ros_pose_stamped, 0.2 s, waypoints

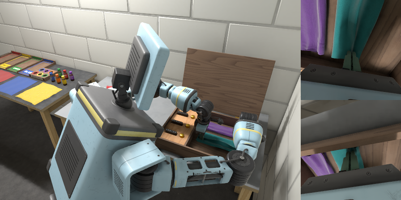R 652 -234 26, 6 4 -100, -86 -50 -8, 2. L 553 -58 26, 6 3 -100, -86 -50 -7, 2. Base. Camera -142 -670 891, 43 71 -56, 84 -53 -3
right_pose: {position: {x: 0.6521, y: -0.2338, z: 0.0262}, orientation: {x: -0.867, y: 0.497, z: -0.018, w: 0.034}}
right_gripper: {position: 0.0023}
left_pose: {position: {x: 0.5532, y: -0.0585, z: 0.0261}, orientation: {x: -0.866, y: 0.499, z: -0.019, w: 0.029}}
left_gripper: {position: 0.0023}
base: {forward: 0.0000, left: 0.0000, turn_left: 0.000}

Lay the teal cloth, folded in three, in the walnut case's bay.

right_pose: {position: {x: 0.6509, y: -0.2359, z: 0.0244}, orientation: {x: -0.867, y: 0.497, z: -0.014, w: 0.032}}
right_gripper: {position: 0.0000}
left_pose: {position: {x: 0.5507, y: -0.0598, z: 0.0252}, orientation: {x: -0.866, y: 0.499, z: -0.018, w: 0.029}}
left_gripper: {position: 0.0000}
